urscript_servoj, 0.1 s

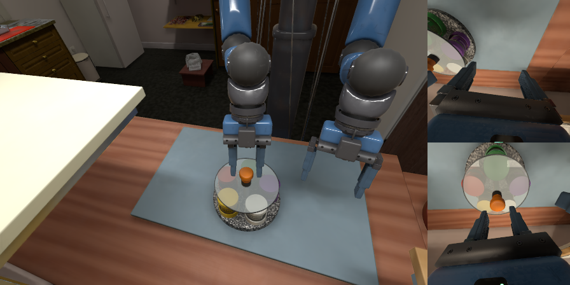R joints -18 27 88 -3 -96 6, 631 -45 157, 34 6 -94, -20 98 0, 46. L joints -9 20 97 0 -97 0, 611 133 145, 34 -6 -94, 16 99 0, 94. Torso joints 785. Base. Camera 920 15 553, -64 -29 -72, -31 94 -10
servoj([-0.3173, 0.4777, 1.5374, -0.0440, -1.6696, 0.1070]) # right
rq_move(130) # right
servoj([-0.1518, 0.3577, 1.6891, 0.0057, -1.6965, -0.0029]) # left
rq_move(0) # left
set_torso([0.785])
set_base([0.000, 0.000, 0.0000])

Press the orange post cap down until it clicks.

servoj([-0.3171, 0.4695, 1.5380, -0.0440, -1.6614, 0.1073]) # right
servoj([-0.1520, 0.3564, 1.6898, 0.0056, -1.6959, -0.0028]) # left
set_base([0.000, 0.000, 0.0002])
